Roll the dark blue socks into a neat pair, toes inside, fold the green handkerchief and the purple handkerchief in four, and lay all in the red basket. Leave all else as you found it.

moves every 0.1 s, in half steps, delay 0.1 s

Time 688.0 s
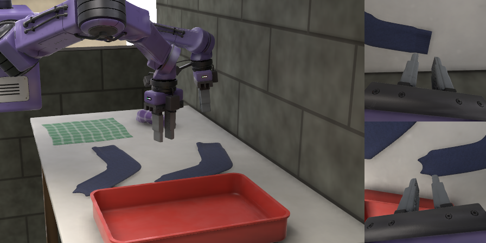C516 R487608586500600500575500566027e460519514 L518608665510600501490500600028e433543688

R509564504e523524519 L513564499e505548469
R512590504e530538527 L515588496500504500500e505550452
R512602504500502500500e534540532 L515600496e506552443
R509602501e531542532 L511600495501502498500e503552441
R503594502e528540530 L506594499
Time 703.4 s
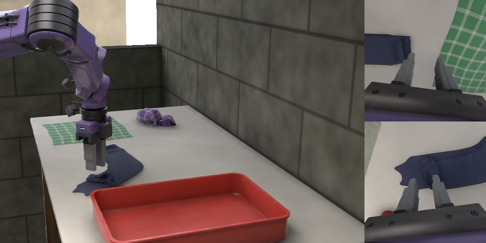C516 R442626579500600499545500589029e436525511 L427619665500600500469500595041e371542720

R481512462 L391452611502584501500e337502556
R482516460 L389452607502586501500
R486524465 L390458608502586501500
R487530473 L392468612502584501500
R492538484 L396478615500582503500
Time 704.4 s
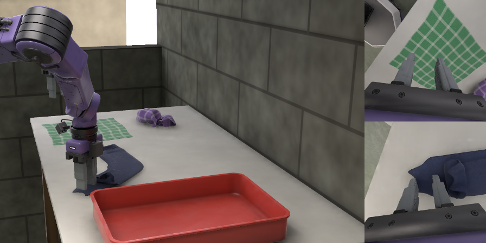C516 R437636571500600500545500589029e434530503 L390606705500600499564500577041e310546728

R500518500
R500512500
L500500503
hold
L502500501
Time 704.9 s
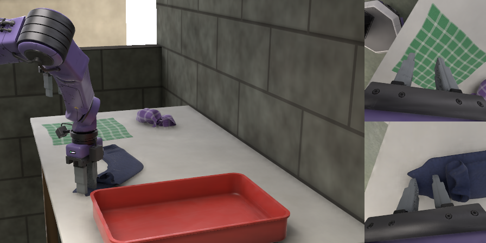C516 R438638571501600500545499589029e434531504 L387606707500600500569500573041e306547726

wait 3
R500506500500500500490
R500506500500500500490
R498508499499500502490
R500506497499500502490
R498506496499500502495
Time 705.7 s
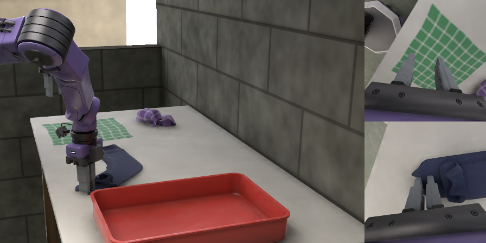C516 R438638571501600501545499589011e434532504 L387606707500600500568500573041e306547726

R498506496499500502495
Re500510497
hold
hold
hold
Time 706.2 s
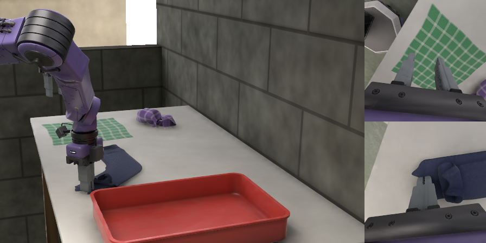C516 R438638571501600500545499589002e434532504 L387606707500600500568500573041e306547726

hold
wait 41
R502484501503500500500
R504460508504502498500
R514438525499502502500
R525428545487502508500
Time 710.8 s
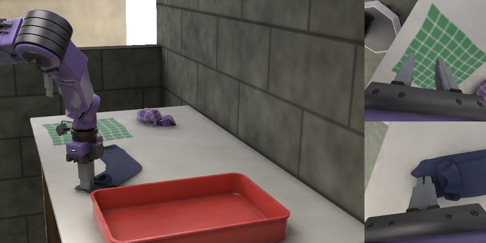C516 R438635571501600502546498589002e433532503 L388606707500600500568500573041e306547726

R537442566470500515500
R545464584458500521500e562460670
R547498595456500523500e562496692
R544524596459500522500e549530683
R533538581470500518500
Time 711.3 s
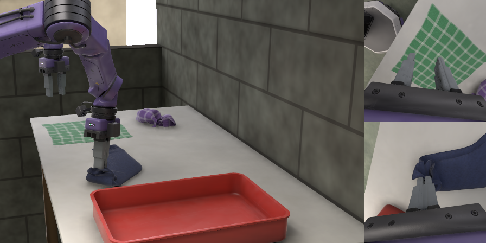C516 R446627584491598481545521587002e441524524 L388606708500600500568500573041e306547726

R525542562479500512500
R513530537
R506518519
hold
hold
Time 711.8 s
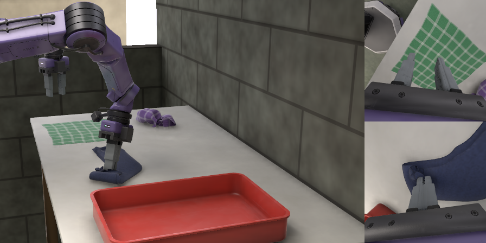C516 R449633594484594469543535583002e445531546 L388606707500600500568500573041e306547726

hold
hold
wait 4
R500500500500500500534
hold
hold
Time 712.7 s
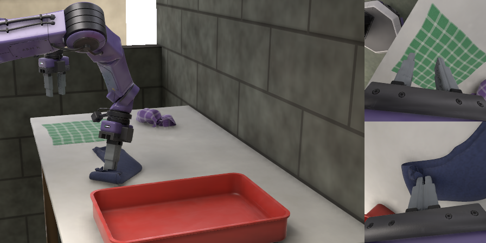C516 R449633594484594469543535583017e445531546 L388606707500600500568500573041e306547726

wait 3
R499496502
R508482506
R513468509503500500500
R514462505516500492500
R508462496530500485500e491468417
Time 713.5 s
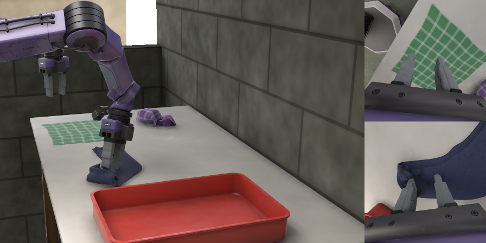C516 R450632595485594469543534583036e445530546 L388606707500600500568500573041e306547726

R497464480547500475500e481468368
R486466465558500470500e466478331
R470478442559498469500e448496305
R456494427554498472500
R456520431542498479500
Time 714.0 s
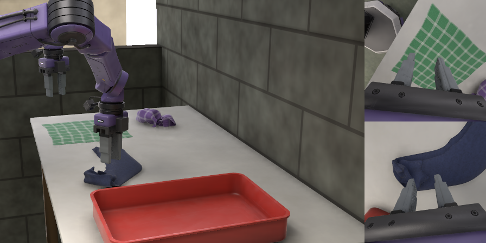C516 R450625591499600497546504589036e441524523 L388606707500600500568500573041e306547726

R464544447530500485500
R479560470
R490564486
R496554495503500500500
R498540499
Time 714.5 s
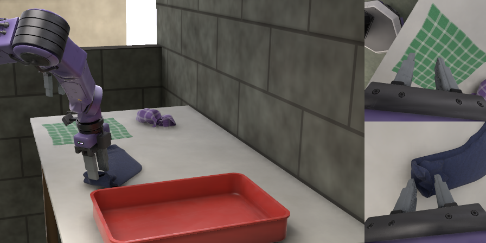C516 R444632581509598517545481587036e433532502 L388606707500600500568500573041e306547726

hold
hold
R501504498
hold
hold
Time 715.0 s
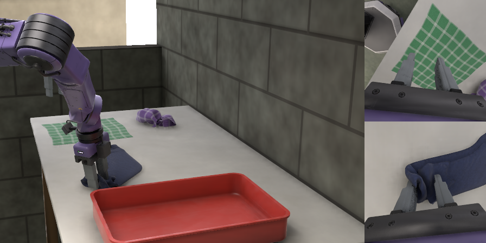C516 R444637581509598518545480587036e434534503 L388606707500600500568500573041e306547726

hold
R501480498e491496489
R499458494e482488480
R493452483e469490461
R483466468e464496454
R482502470e476510465
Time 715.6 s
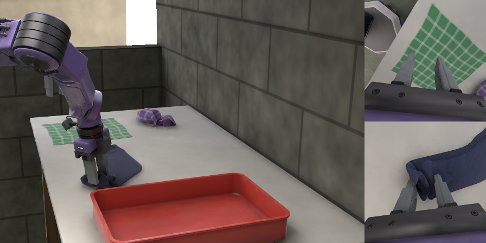C516 R444633580509598518545480587036e432532501 L388606707500600500568500573041e306547726

R488530479e494516488
R494542491e508516506
R500538497e512514514
Re509508511
R500512500
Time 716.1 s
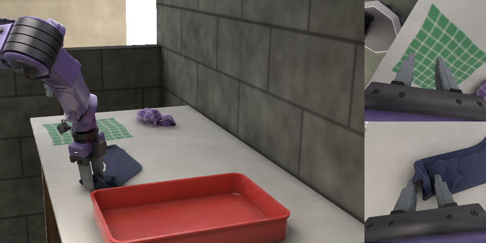C516 R442636576509598518545480587036e430535497 L388606707500600500568500573041e306547726

hold
hold
hold
R500502500500500500493
hold
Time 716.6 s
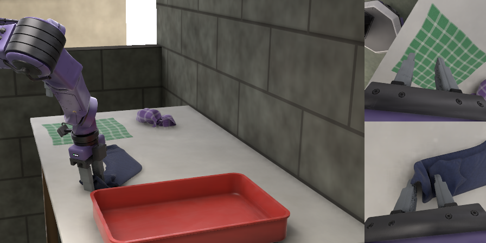C516 R442637576509598517545480587036e431535498 L388606707500600500568500573041e306547726

hold
R500500500500500500493
hold
R500500500500500500493
hold
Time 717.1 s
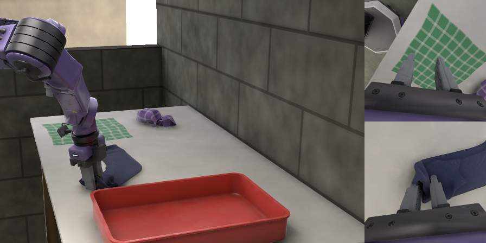C516 R442637576509598517545480587015e431535498 L388606707500600500568500573041e306547726

R500500500500500500494
hold
R500500500500500500497
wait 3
R500500500500500500497
hold
hold
R500498500499500502500
R502480504491500506500
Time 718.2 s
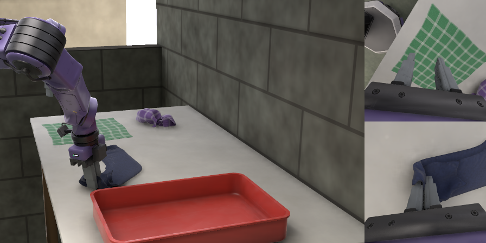C516 R442637576509598518545480587006e431535498 L388606707500600500568500573041e306547726

R508458513480500510500
R517440532468500517500e543440587
R527434551456500523500e556434631
R538446574450500525500e562446670
R544466590449500527500e558472694
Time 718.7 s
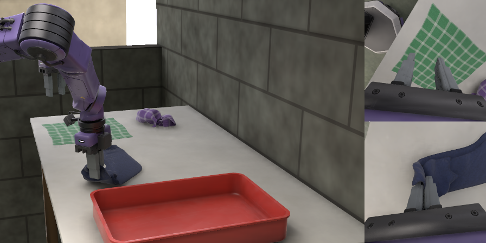C516 R443632578504600508546491589006e436528508 L388606707500600500568500573041e306547726

R543498597453498525500e547506699
R541524598459496522500e533540684
R532540582470494518500e519552649
R525540562479494512500
R515530538
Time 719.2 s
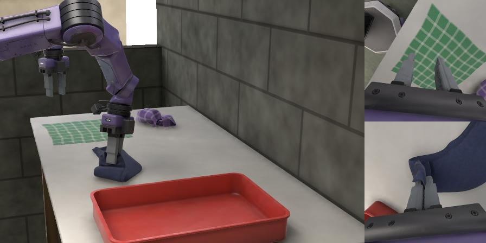C516 R452629596487596473542530586006e445528544 L388606707500600500568500573041e306547726

R507518517496496502500
hold
hold
hold
hold
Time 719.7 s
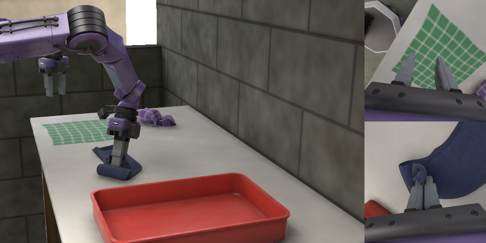C516 R454633601485594469539535585006e445533552 L388606707500600500568500573041e306547726

hold
hold
R500500500500500500529
hold
hold
hold
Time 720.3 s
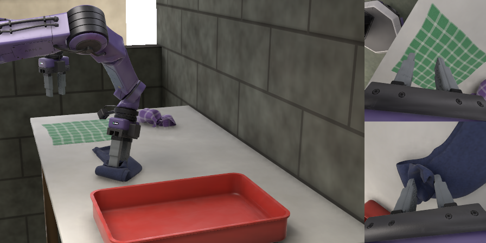C516 R454633601485594469539534585035e445533552 L388606707500600500568500573041e306547726

R498500499
R497500500
R499492502
R506476509
R509464511507500497500
R508458506520496492500
R502460494536492484500e497464404
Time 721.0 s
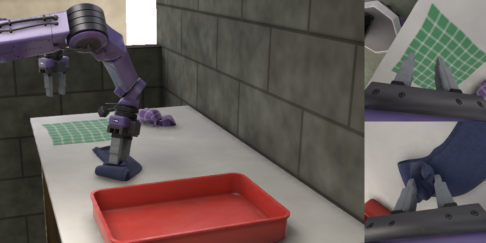C516 R454631602486594469539534585035e444531552 L388606707500600500568500573041e306547726

R495462477554488477500e490466353
R484468461563492471500e477478319
R472480446568504467500e458492298
R464498440564514469500e445514308
R463524449551516477500e451536349
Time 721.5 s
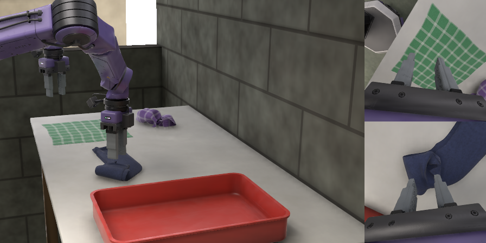C516 R454625599499600495538505593035e442526527 L388606707500600500568500573041e306547726

R471544465535514486500
R481562482519508494500
R493564493
R497556498
R500538497
